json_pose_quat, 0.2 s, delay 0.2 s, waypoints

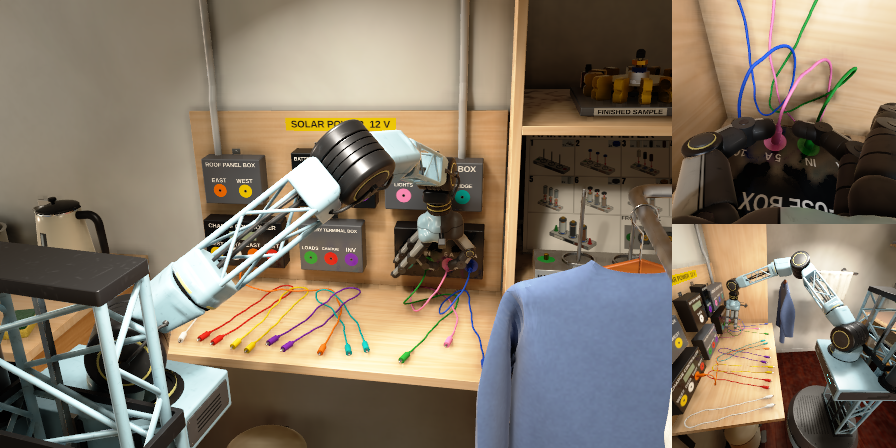R 791 -405 114, 21 -3 -98, -19 98 -7, 20, tips 0 -23 158, 30 122 159, 0 20 160, -30 120 161. Base. Camera -756 -719 836, 87 34 -35, 35 -94 -5
{"arm": {"position": [0.791, -0.405, 0.114], "rotation": [0.104, -0.097, 0.990, -0.023], "gripper": 0.020, "thumb": [0.000, -0.023, 0.158], "index": [0.030, 0.122, 0.159], "middle": [0.000, 0.020, 0.160], "ring": [-0.030, 0.120, 0.161]}, "base": [0.000, 0.000, 0.000]}

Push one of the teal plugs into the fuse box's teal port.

{"arm": {"position": [0.734, -0.395, 0.154], "rotation": [0.108, 0.025, 0.994, -0.024], "gripper": 0.019, "thumb": [0.000, -0.022, 0.157], "index": [0.030, 0.126, 0.156], "ring": [-0.030, 0.125, 0.157]}}
